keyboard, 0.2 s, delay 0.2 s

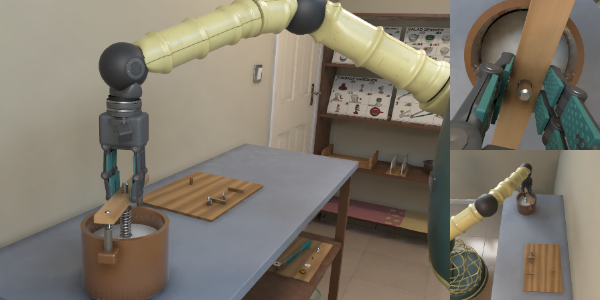R -180 285 798, 0 100 0, -100 0 9, 34. Base. Camera 484, 1 24 97, 100 -4 0

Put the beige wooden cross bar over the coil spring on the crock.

> f5 x33
